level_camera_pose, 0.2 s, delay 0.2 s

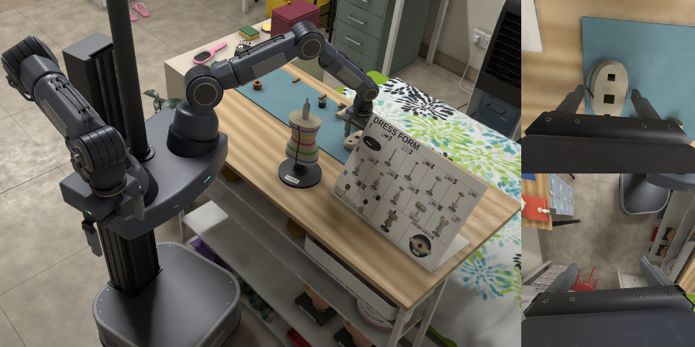R -268 887 774, 0 100 0, 56 0 83, 110. L 382 1288 1579, 0 100 1, -65 0 76, 84. Base. Camera 1320, 2 68 73, 100 -3 0
R433722443500600500556500583110 L595822645500600501435500576084 B500500500

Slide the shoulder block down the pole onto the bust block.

L595822645501600501435500576063
